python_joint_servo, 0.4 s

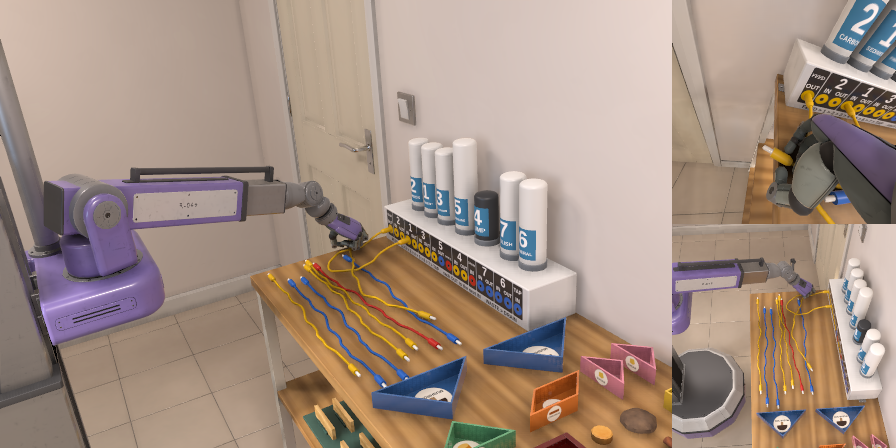R joints -17 74 104 -16 -42 57, 700 189 -2, 3 29 -96, 90 -42 -10, 7, tips 17 29 104, 18 67 105, 6 37 87, -8 32 78, -18 33 70. Torso joints 707. Base. Camera -2 -1341 767, 37 85 -38, 89 -44 -11
arm.servo_j([-0.296, 1.294, 0.104, -0.280, -0.738, 0.994])
arm.gripper.move(0.007)
arm.move_thumb(0.017, 0.029, 0.104)
arm.move_index(0.018, 0.067, 0.105)
arm.move_middle(0.006, 0.037, 0.087)
arm.move_ring(-0.008, 0.032, 0.078)
arm.move_little(-0.018, 0.033, 0.070)
torso.move(0.707)
base.move(0.000, 0.000, 0.000)

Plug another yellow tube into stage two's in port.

arm.servo_j([-0.296, 1.293, 0.104, -0.276, -0.739, 0.995])
arm.gripper.move(0.001)
arm.move_thumb(0.017, 0.033, 0.104)
arm.move_index(0.018, 0.061, 0.104)
arm.move_ring(-0.008, 0.031, 0.078)
arm.move_little(-0.018, 0.033, 0.071)
